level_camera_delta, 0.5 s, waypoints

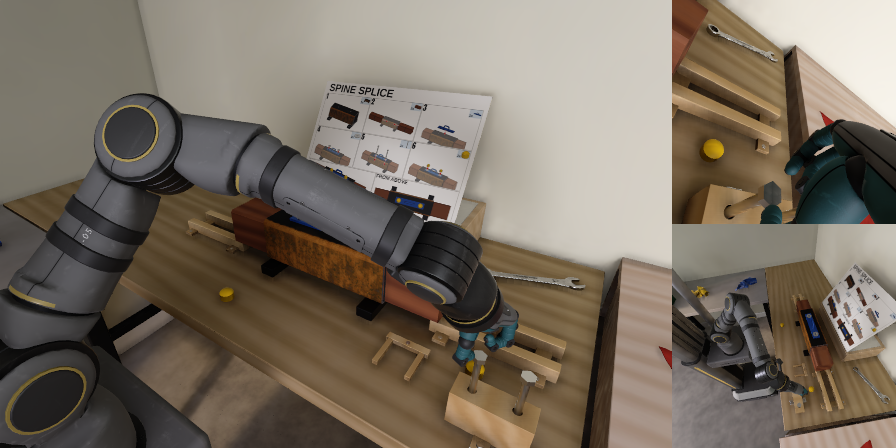R 185 398 362, 0 100 0, 90 0 43, 19, tips 13 17 90, 14 61 91, 5 36 62. Base. Camera 1348, -1 48 88, 100 2 0

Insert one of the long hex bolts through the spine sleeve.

R499515500499499500494t501503499i500496500m500500500 B500500500
